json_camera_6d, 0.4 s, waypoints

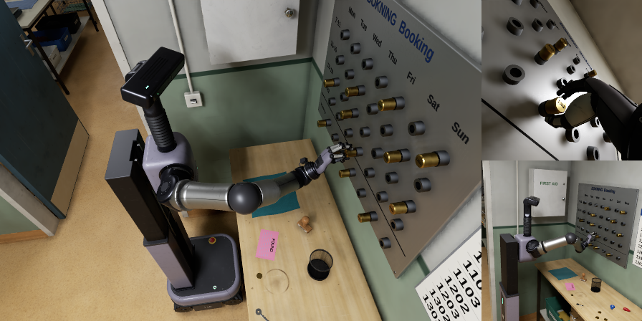R 358 -26 984, 99 -13 2, -7 -66 -75, 40, tips 13 13 104, 20 66 105, 5 66 105, -8 34 56. Base. Camera 1994, -7 -66 -75
{"arm": {"position": [0.358, -0.026, 0.984], "rotation": [-0.111, -0.741, 0.663, -0.073, -0.659, -0.749], "gripper": 0.040, "thumb": [0.013, 0.013, 0.104], "index": [0.020, 0.066, 0.105], "middle": [0.005, 0.066, 0.105], "ring": [-0.008, 0.034, 0.056]}, "base": [0.000, 0.000, 0.000]}

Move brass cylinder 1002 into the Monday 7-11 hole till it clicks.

{"arm": {"position": [0.362, -0.027, 0.985], "rotation": [-0.110, -0.740, 0.663, -0.072, -0.660, -0.748], "gripper": 0.040, "thumb": [0.013, 0.013, 0.104], "index": [0.020, 0.066, 0.105], "middle": [0.005, 0.066, 0.105], "ring": [-0.008, 0.033, 0.056]}, "base": [0.000, 0.000, 0.000]}
